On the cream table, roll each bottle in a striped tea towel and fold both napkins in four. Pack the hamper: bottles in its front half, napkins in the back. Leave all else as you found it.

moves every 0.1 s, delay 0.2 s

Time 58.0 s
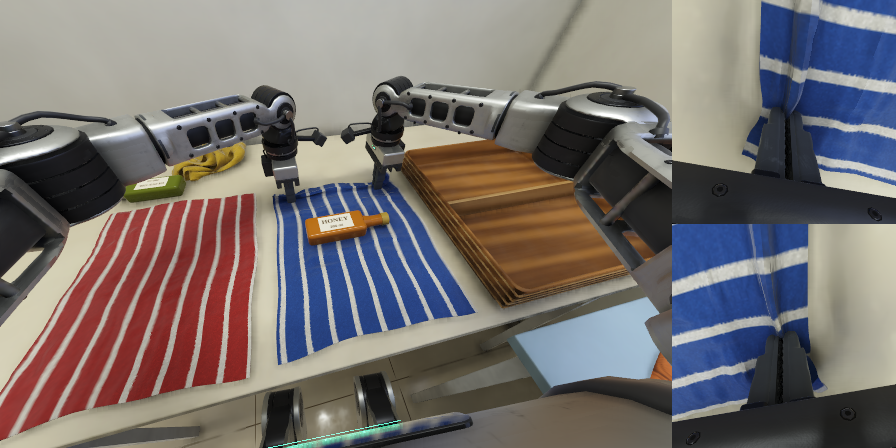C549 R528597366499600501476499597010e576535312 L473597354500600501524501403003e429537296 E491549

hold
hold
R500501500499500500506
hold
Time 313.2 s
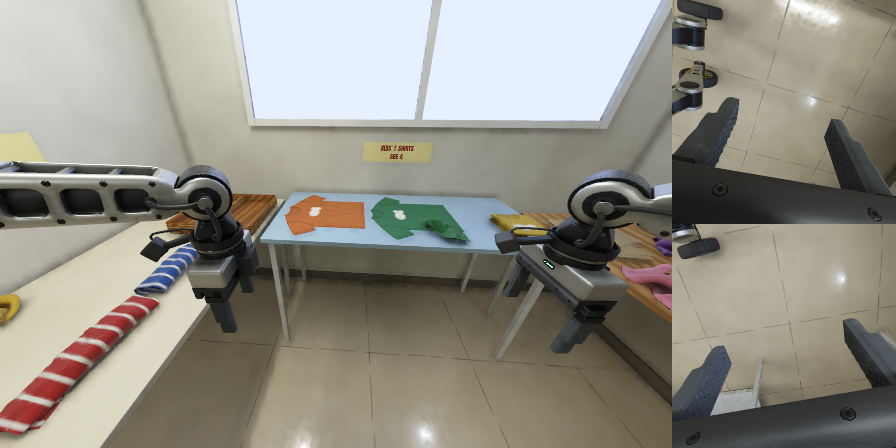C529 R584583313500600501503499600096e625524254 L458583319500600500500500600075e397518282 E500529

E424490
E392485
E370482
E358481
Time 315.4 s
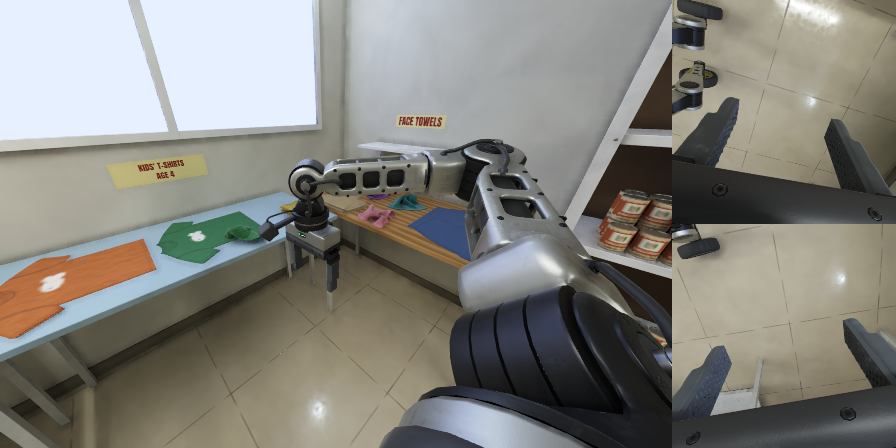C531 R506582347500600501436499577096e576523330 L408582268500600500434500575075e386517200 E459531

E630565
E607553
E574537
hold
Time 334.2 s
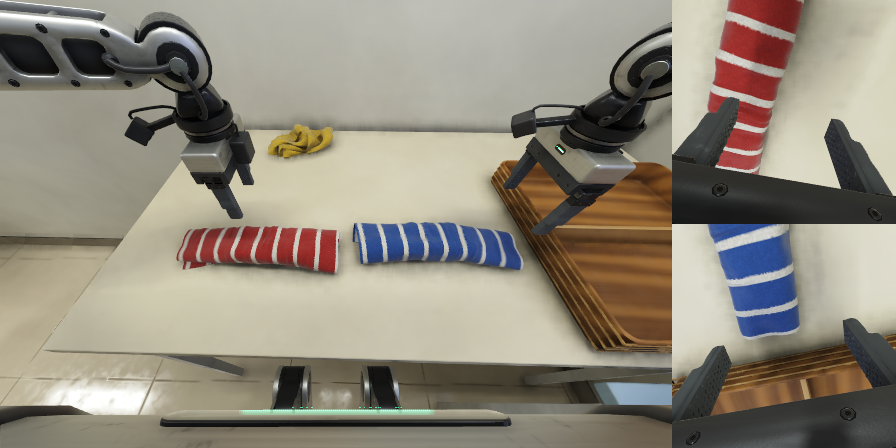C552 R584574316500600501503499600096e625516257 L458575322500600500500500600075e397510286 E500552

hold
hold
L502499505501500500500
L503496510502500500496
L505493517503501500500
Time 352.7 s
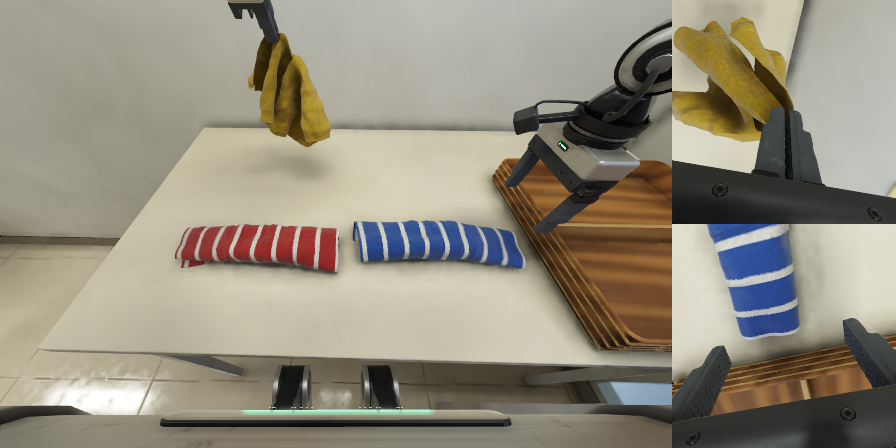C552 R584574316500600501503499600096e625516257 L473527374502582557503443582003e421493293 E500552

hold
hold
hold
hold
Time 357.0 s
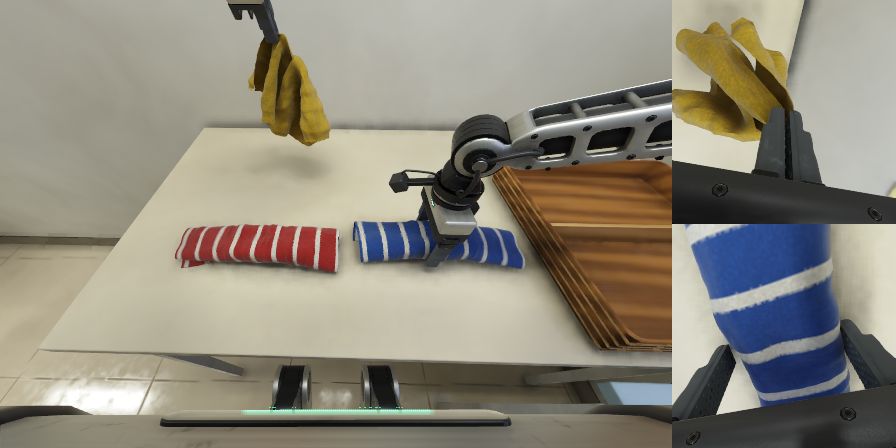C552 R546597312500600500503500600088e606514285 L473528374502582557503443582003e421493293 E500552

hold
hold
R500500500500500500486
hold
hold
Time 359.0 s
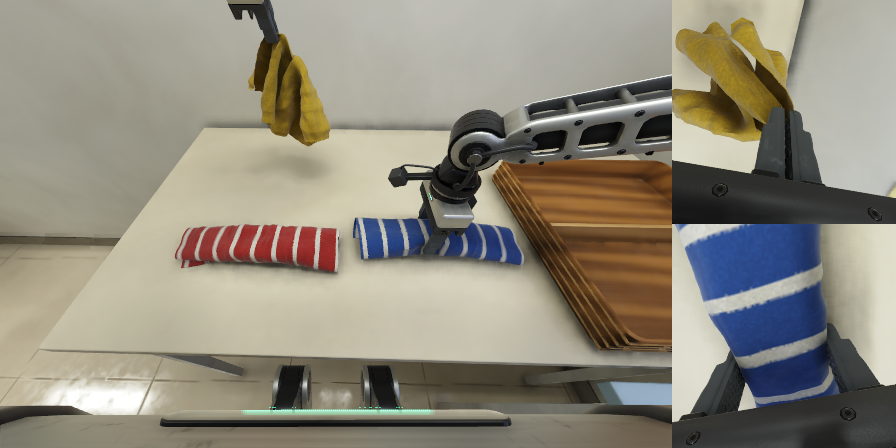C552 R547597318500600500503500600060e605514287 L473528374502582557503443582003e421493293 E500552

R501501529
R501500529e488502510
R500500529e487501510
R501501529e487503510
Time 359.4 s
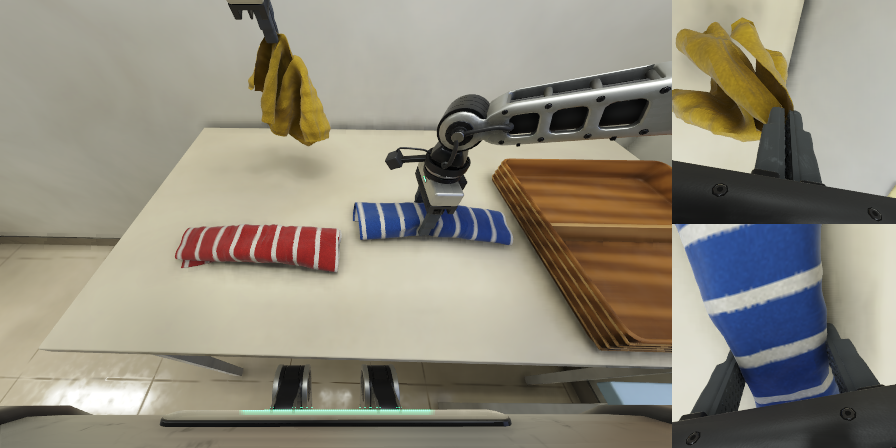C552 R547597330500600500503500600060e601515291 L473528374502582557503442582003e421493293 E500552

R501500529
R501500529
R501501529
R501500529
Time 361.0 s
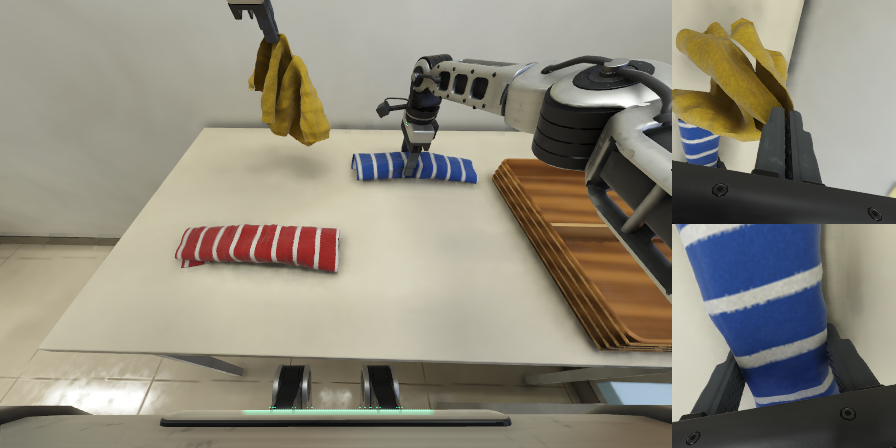C552 R548597376500600500503500600060e566531307 L473528374502582557503443582003e421493293 E500552

hold
hold
R501501500500500500510
hold
hold
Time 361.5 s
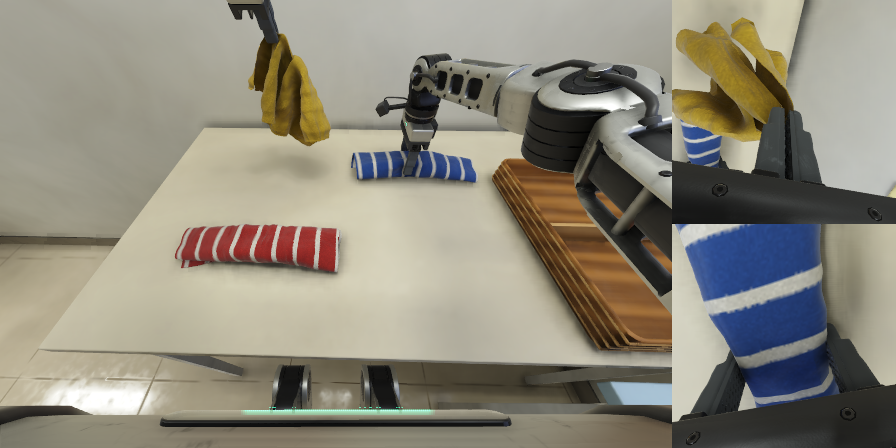C552 R548597376500600500503500600067e565531307 L473528374502582557503443582003e421493293 E500552

hold
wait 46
R500500500500500500520
hold
hold
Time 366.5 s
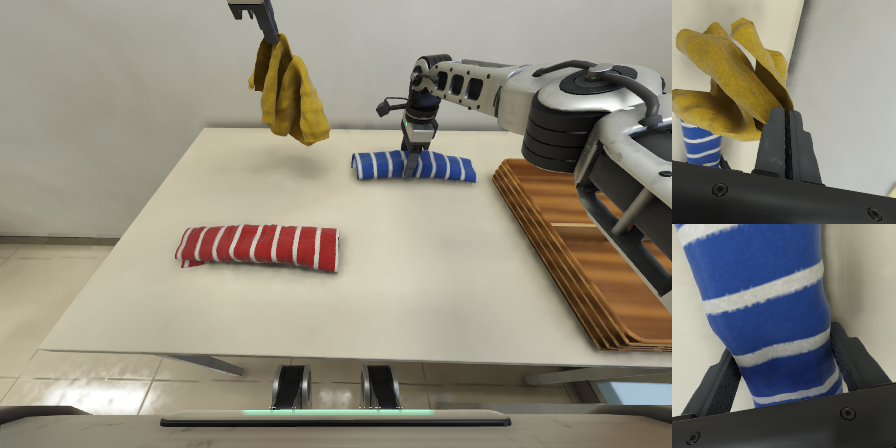C552 R548597376500600500503500600072e565531307 L473528374502582557503443582003e421493293 E500552

hold
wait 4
R500494500 L500499499
R500487500 L500498497
R500479500 L500496495
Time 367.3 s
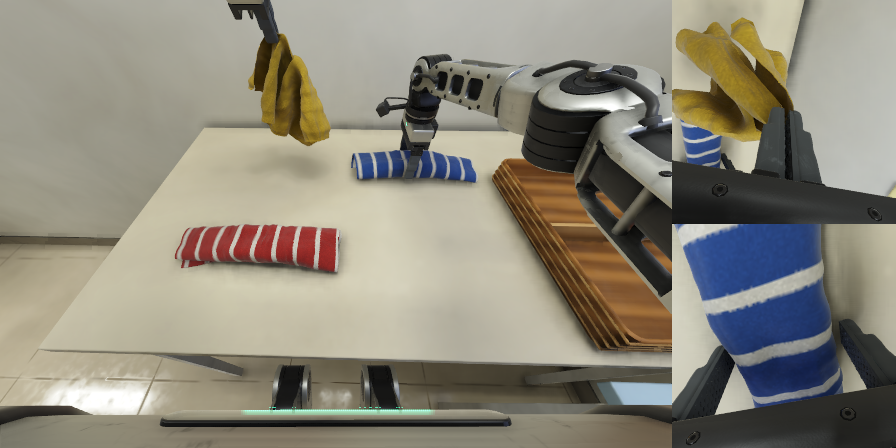C552 R548597376500600500503500600090e565531307 L473528374502582557503443582003e421493292 E500552

R499473499500500501497 L500495494
R498466496500500503500 L500494492
R497462492500500506493 L501493490
R495466488500500511500 L501492490
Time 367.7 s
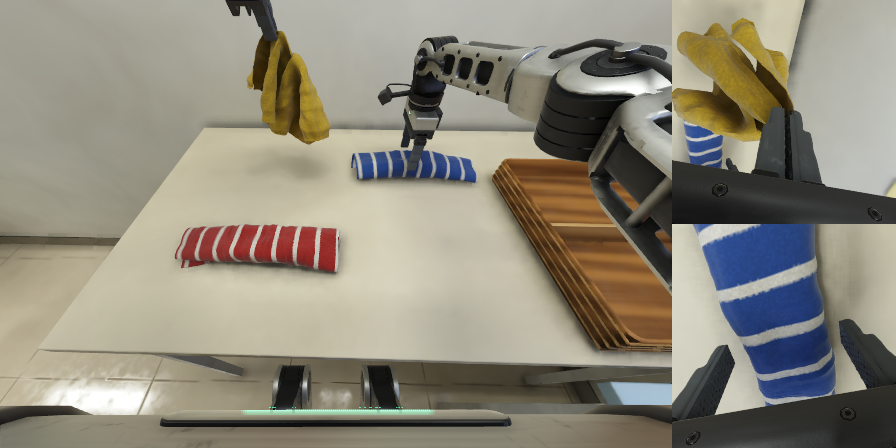C552 R548587376499600500503500600087e568524306 L473526372502582557502443582003e420491291 E500552

R492474485500500514495 L501492490
R492479484500500515500e532489488 L501493491
R492481484500500516495e530491487 L500493491
R492482484500500516500e529497487 L500493490
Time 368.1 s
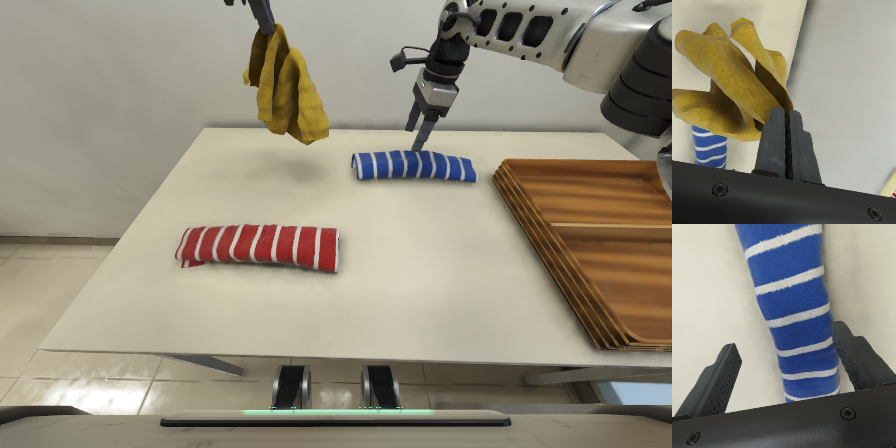C552 R545573370482598501503500600077e582517301 L474523367502582558502442582003e418489289 E500552

R491482485500500516495 L500492490
R492481485500500516500 L501493490
R492481484500500516495 L501493491
R492483484500500516500 L500493491
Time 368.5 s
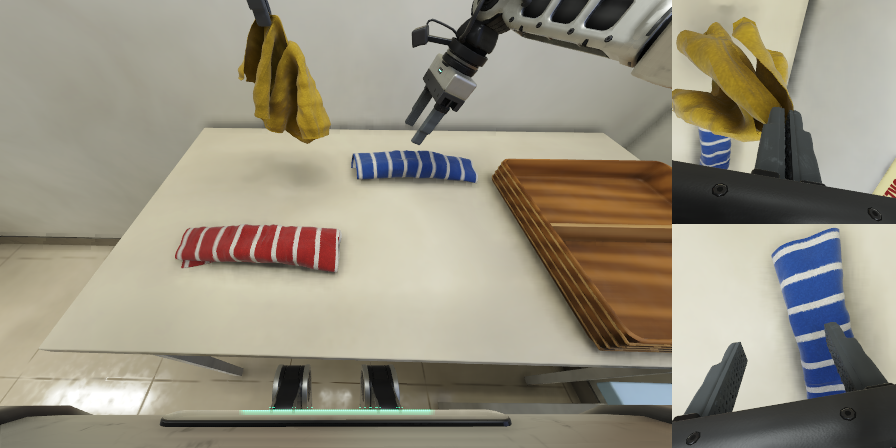C552 R542565363459591501503500600067e594517295 L474519363502582558503442582003e417488287 E500552

R491484485500500515500 L500493490
R490486486500500515500 L500493490
R489487487500500516495 L501492490
R489490487500500516500 L501492491
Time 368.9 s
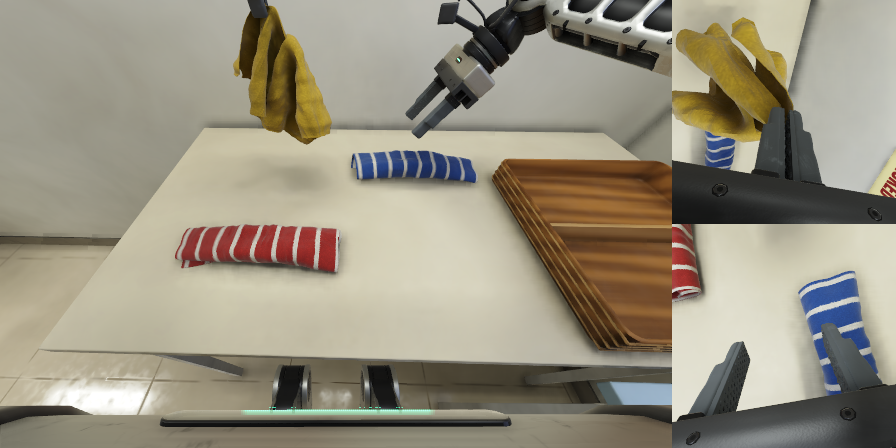C552 R538557356439579502503500600062e603520290 L474516359502582557503442582003e415486285 E500552

R488491488501500516500 L500493491
R487492488500500516500 L500493490e499494493
R487493488500500515497 L501493490
R487493488501500515500 L501493490
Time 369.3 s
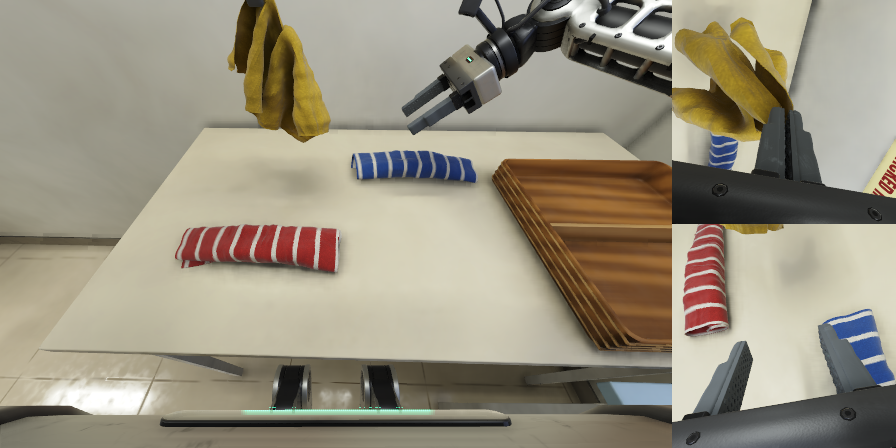C552 R533553351422562503503500600057e609525285 L474513355502582557502443582003e415484283 E500552

R488493489501500516500 L500493491
R488493489500500516500e508512491 L500493491
R488493488500500516497 L501493490
R488493488500500515500 L500492490
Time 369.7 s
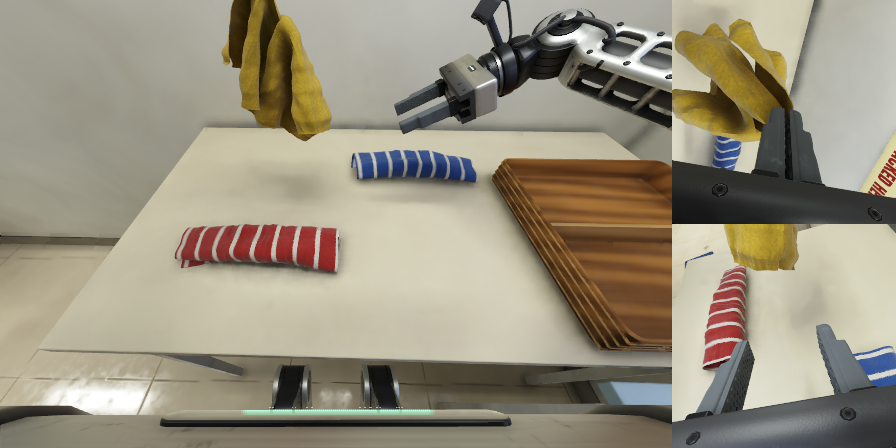C552 R527550346409542503503500600054e613531281 L474510350502582557502442582003e414482281 E500552

R489493489500499515500 L500492491
R490493490501500514500 L501494492
R492495492501500511500 L501495493
R494496494500500508500 L500496495
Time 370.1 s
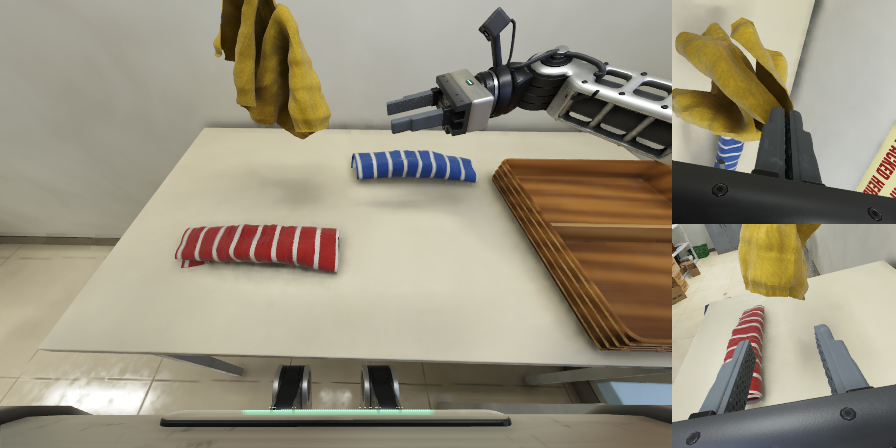C552 R522546341402520503503500600051e615538278 L474506346502582557502442582003e413481279 E500552

R496498496500500506500 L500498497
R498499498 L500499498
hold
hold
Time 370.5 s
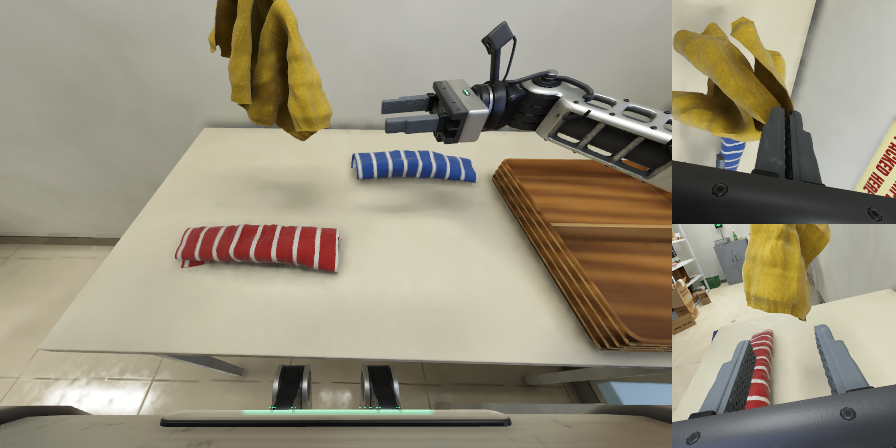C552 R520545338400509504504500600051e615541277 L475505344502582557503443582003e413480278 E500552

hold
hold
hold
E500494
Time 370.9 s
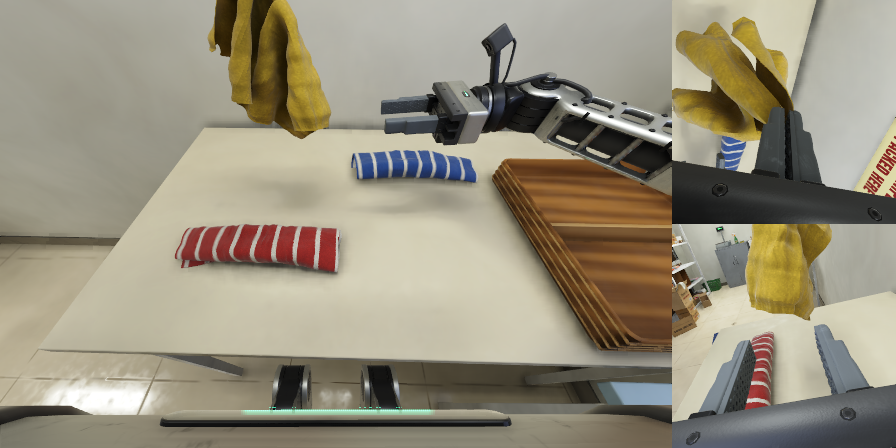C552 R520545338400509503503500600051e615541277 L474505344502582557503443582003e413480278 E500552

E500474
E500450
E500437
E500446
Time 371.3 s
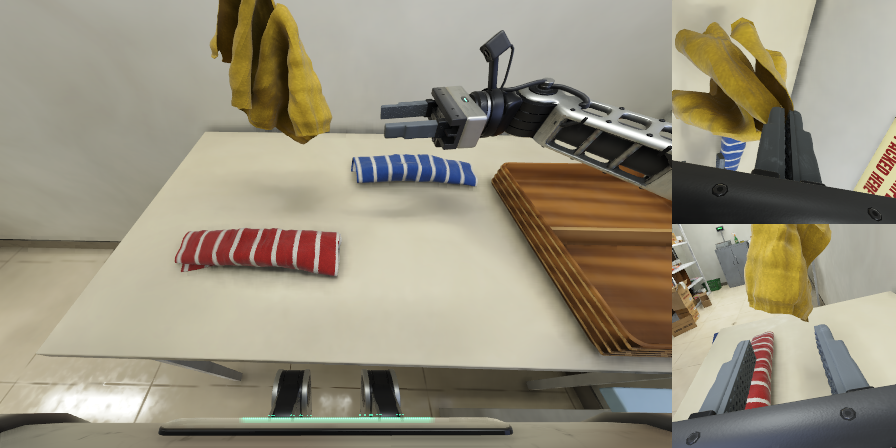C549 R520546338400509503503500600051e615542276 L474506343502582557502443582003e413481277 E500548

hold
hold
hold
hold
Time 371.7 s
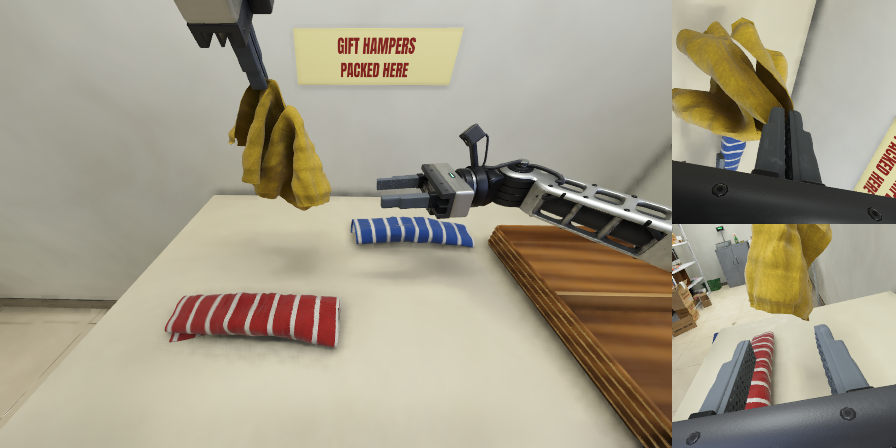C536 R520551336400509503503500600051e615547274 L474511342502582557502443582003e413486275 E500536

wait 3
R497502501500500500497
R493505503500500501500
R487508505500500501497
R483510506500500501493
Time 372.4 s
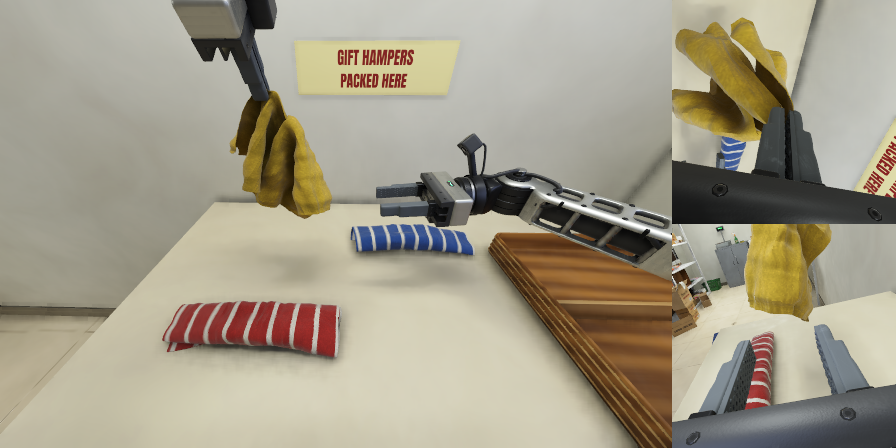C536 R519551336400509503503500600048e614548275 L474511341502582557503443582003e413486275 E500536

R479514507500500502500
R475516509500500502496
R473516510500500502500
R473514509e481508515
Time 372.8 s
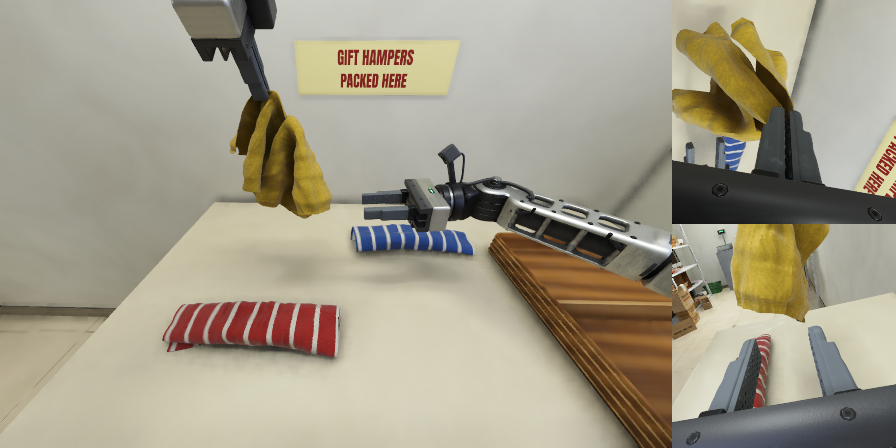C536 R510557339400506503503500600037e608552281 L474511341502582557503443582003e413486275 E500536

R472512507500500501500e481506514
R470508506
R469505505
R469502504500501500497
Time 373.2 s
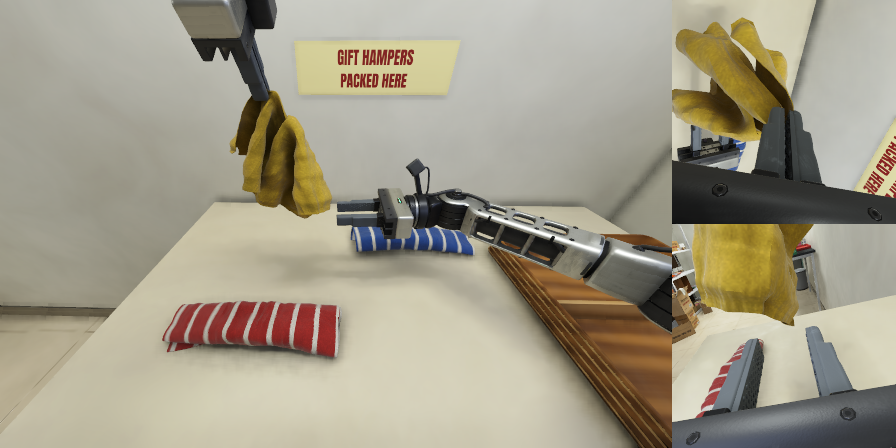C536 R498563343400504502502500600037e599556288 L474511341502582557503443582003e413486275 E500536

R472500502
R477500502
R483500501
R489500501
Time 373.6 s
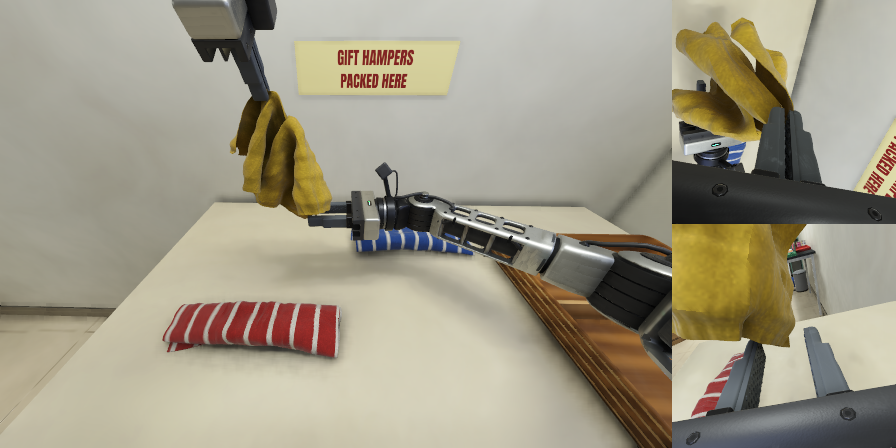C536 R485563344400504503503500600034e591557292 L474511341502582557503443582003e413486275 E500536

R495500500
hold
R500500500
hold
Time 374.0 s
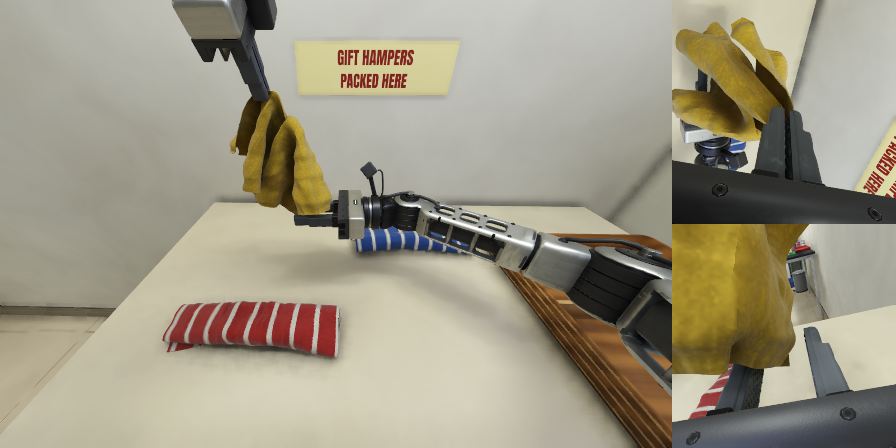C536 R481563344400504503503500600034e589558294 L474511341502582557503443582003e413486275 E500536

R500500500500500500489
hold
hold
hold
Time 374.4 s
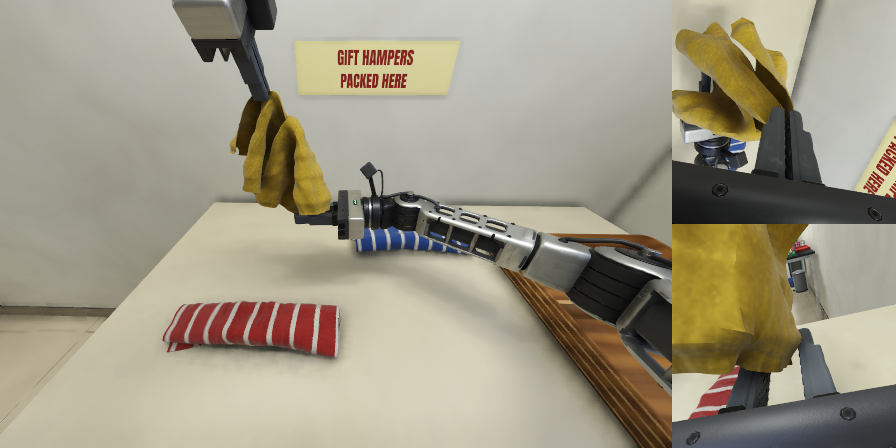C536 R481563344400504503503500600023e589558294 L474511341502582557502443582003e413486275 E500536

R500500500500500500489
hold
hold
hold
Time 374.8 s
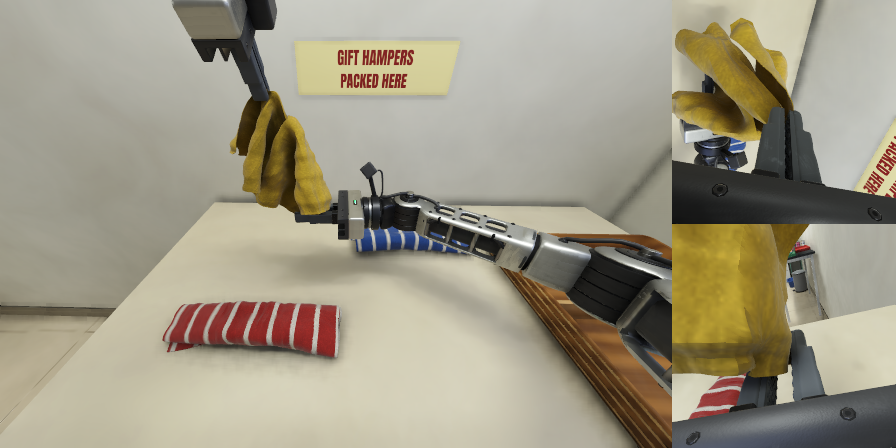C536 R481563344400504503503500600012e589558294 L474511341502582557502443582003e413486275 E500536

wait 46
R500500500500500500494
R500500500500500500494
R500500500500500500495
hold
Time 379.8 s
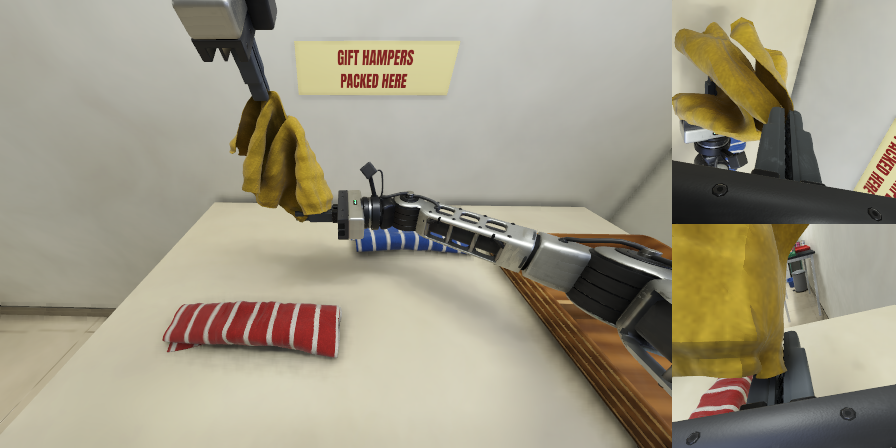C536 R481563344400504503503500600003e589558294 L474511341502582557503443582003e413486275 E500536

hold
hold
hold
hold
hold
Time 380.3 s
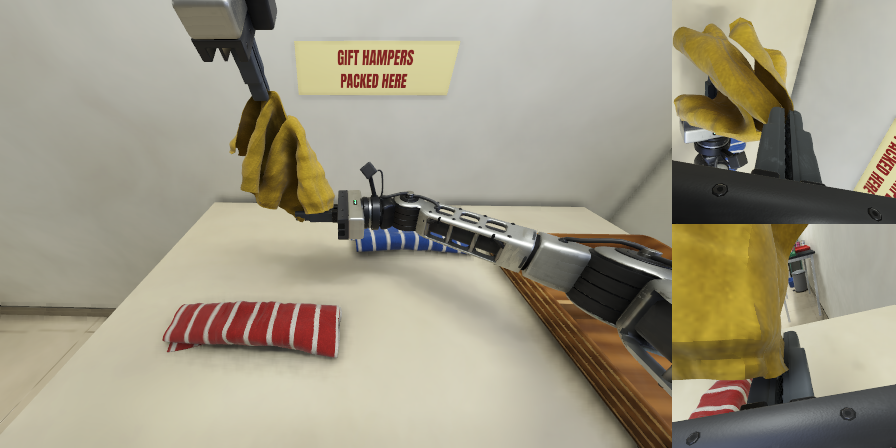C536 R481563344400504503503500600002e589558294 L474511341502582557502443582003e413486275 E500536

hold
R503499500 L499502500499500499500
R507499499500500499500 L498504500499500498500
R512497498500500497500 L496506500498501497500
R516496497500500496500 L494507499497501496500
R520494496500500495500 L493510499496501494500
R523494495499499494500 L492512499496501493500
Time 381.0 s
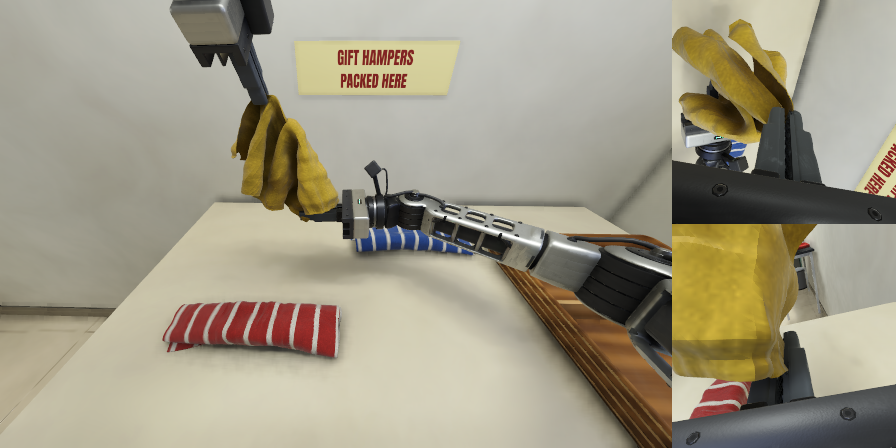C536 R485562344400507503503500600002e593555292 L473513341506583555501444583003e410488275 E500536

R523492496499499493500 L492513499496501493500
R522489496500500493500e517475493 L491512499495501493500
R521487496500500493500 L491512500495501493500
R520485497500500492500 L491512500495501493500
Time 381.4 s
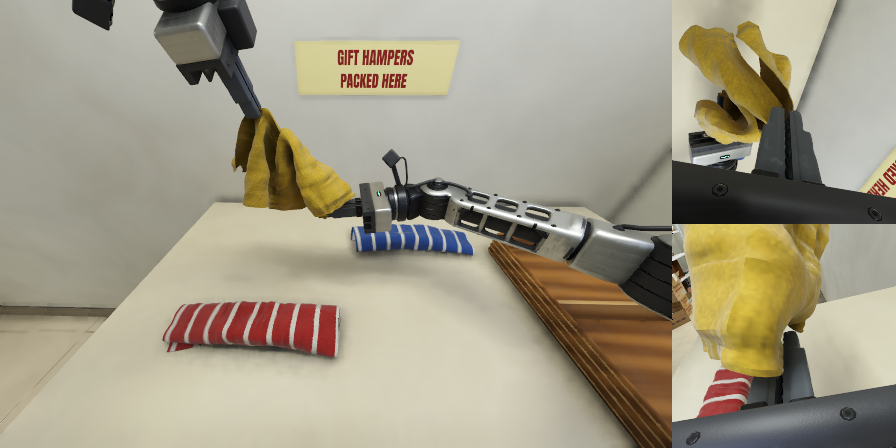C536 R495559342401516503503500600002e601546289 L470518341515585550497450586003e403494275 E500536

R517483497500500491500 L492512499496501494500
R516482497500500491500 L492512499496501494500
R515481497499500491500 L492512499495501493500
R515481498499500491500 L491512499495501493500
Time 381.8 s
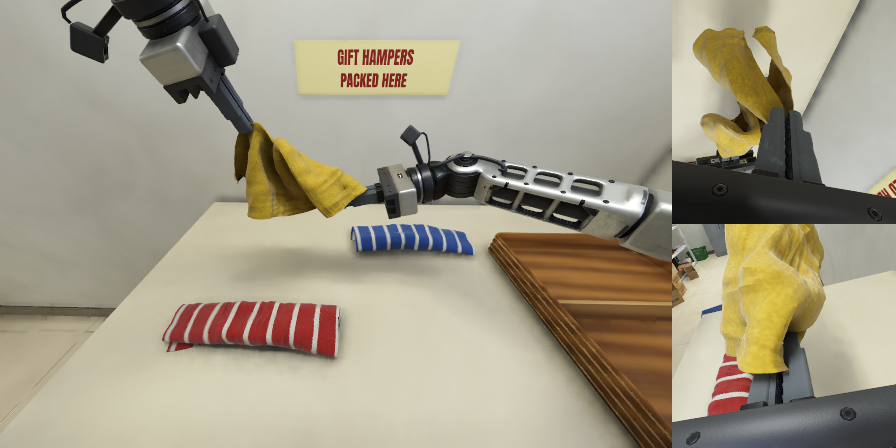C536 R503552340404528503504500600002e606535286 L466523341524586544494456590003e398499275 E500536

R515481498500499491500 L491512499496501493500
R515481497500499491500 L492511499496501493500
R514483497500500492500 L493510500496500494500e491509496
R511486498500500493500 L494509500496500495500e493506496
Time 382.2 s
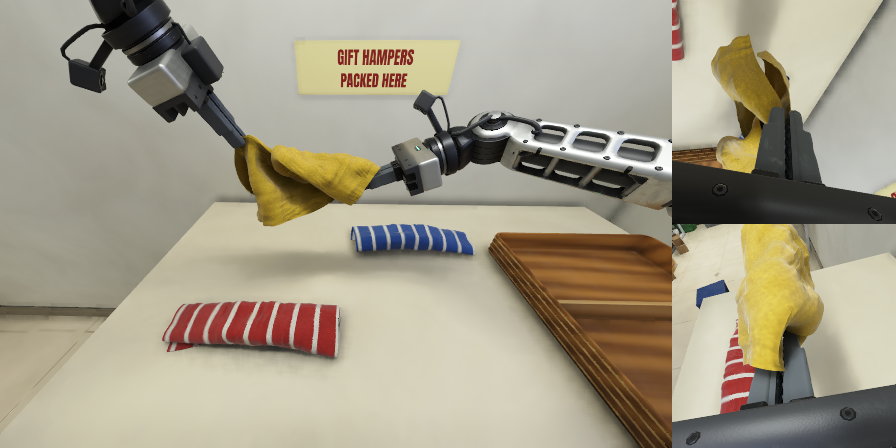C536 R510544339409541503503500600002e607525283 L462529340534586537491463593003e393505273 E500536

R508490499500500495500 L495506499497501497500
R505494500500500497500 L496504500499500498500
R503497500 L499502500499500499500
hold
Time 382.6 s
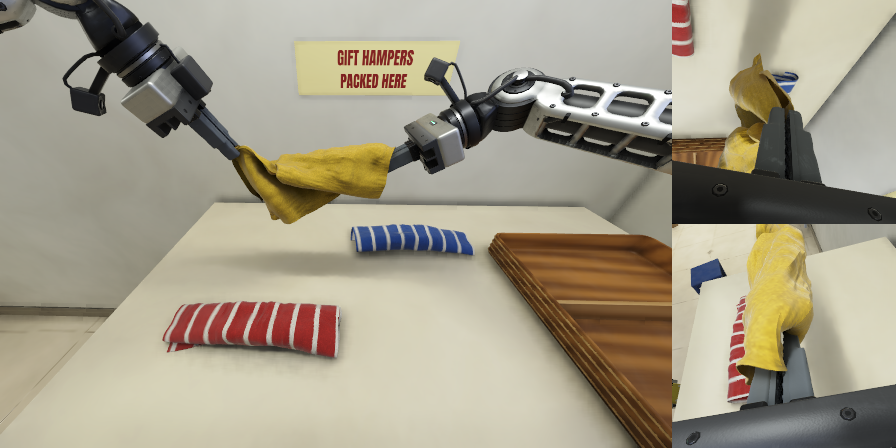C536 R514538338413550503503500600002e608521282 L460532340540585533489469594003e390508272 E500536

L500500500500500500500
hold
hold
hold
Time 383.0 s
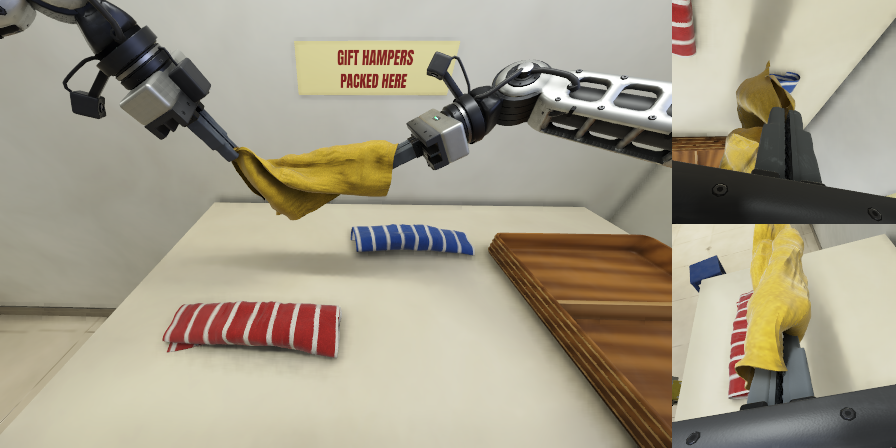C536 R515538338413550503503500600002e608520282 L459533340541585533489469594003e390508272 E500536

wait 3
R501500500 L499500500
R502500500 L498500500
R503500500 L497500500
R504500500 L496500500
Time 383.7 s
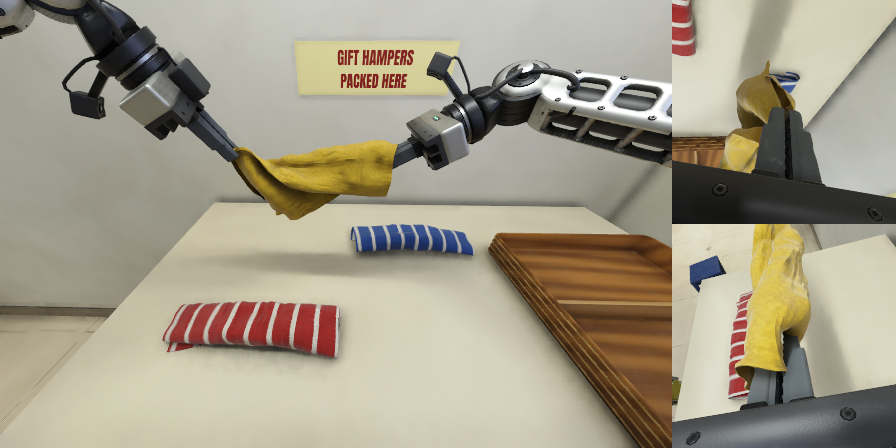C536 R515538338413550503503500600002e608521281 L459533340541585533489469594003e390508272 E500536

R505500500 L495500500
R506500500 L495500500
R506500499 L494500501
R505500499 L494500501
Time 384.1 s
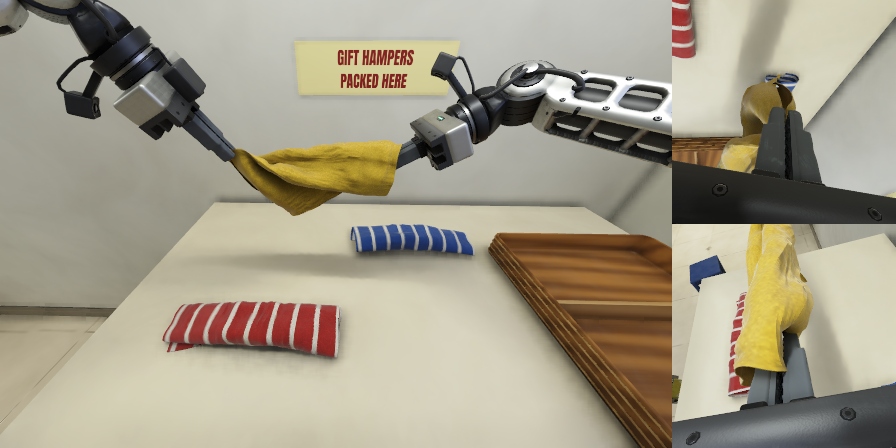C536 R517538338413550503503500600002e609521281 L457532340541585533489469594003e389509271 E500536

R505500500 L494500500
R506500500 L495500500
R505500500 L495500500
R504500500 L496500500
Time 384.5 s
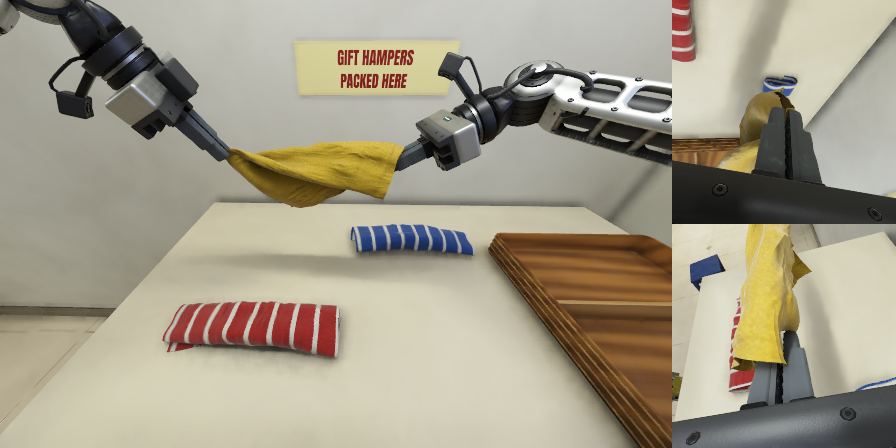C536 R519538338413550503503499600002e610521280 L455532340541585533489469594003e388509270 E500536

R503500500 L497500500
L498500500
hold
hold
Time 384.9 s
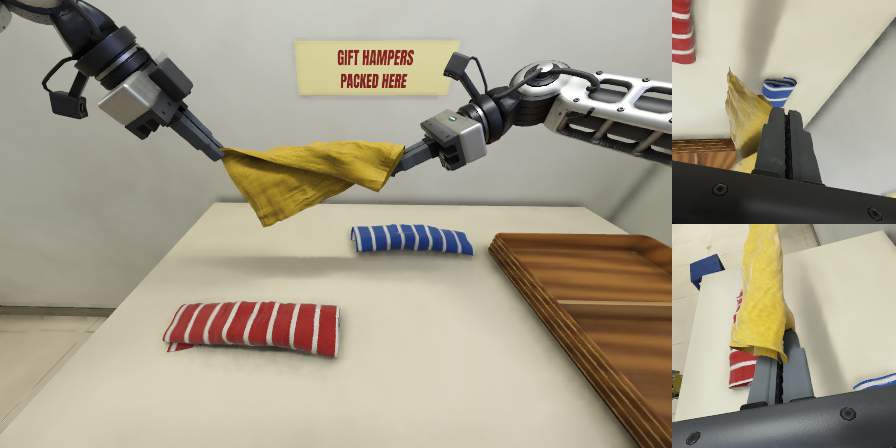C536 R521538338413550503503500600002e610522279 L453532340541585533489469594003e388510270 E500536

hold
R501499500
hold
hold
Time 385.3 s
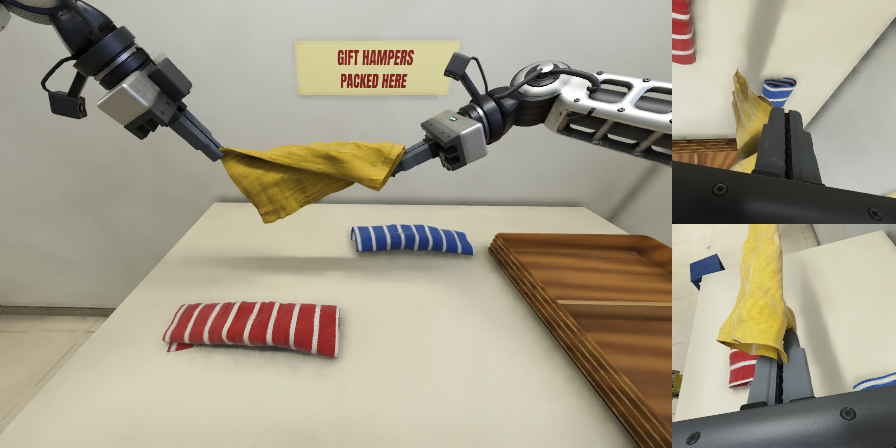C536 R521538338414550503503500600002e610522279 L453532340541585533489469594003e388510270 E500536

hold
hold
hold
hold
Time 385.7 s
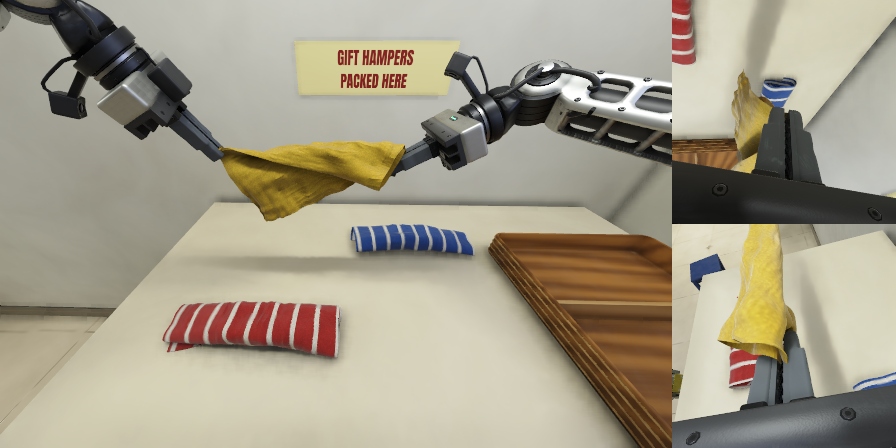C536 R521538338414550503503500600002e610522279 L453532340541585533489469594003e388510270 E500536

hold
hold
hold
hold
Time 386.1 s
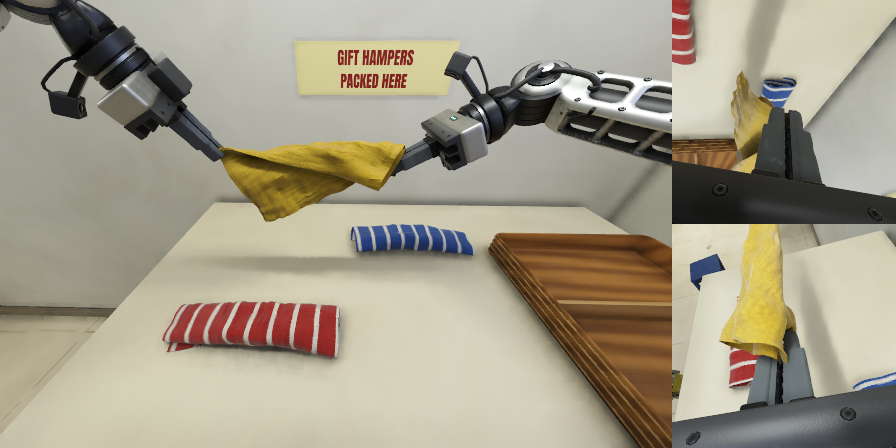C536 R521538338414550503503500600002e610522279 L453532340541585533489469594003e388510270 E500536

hold
hold
hold
L499500500500500500518
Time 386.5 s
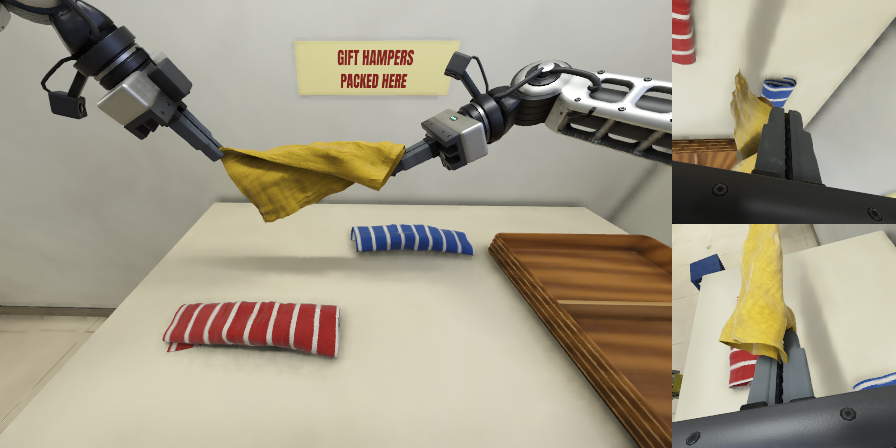C536 R521538338414550503503500600002e610522279 L453532340541585533489469594003e388510270 E500536

hold
L500500500
hold
L501500500500500500510
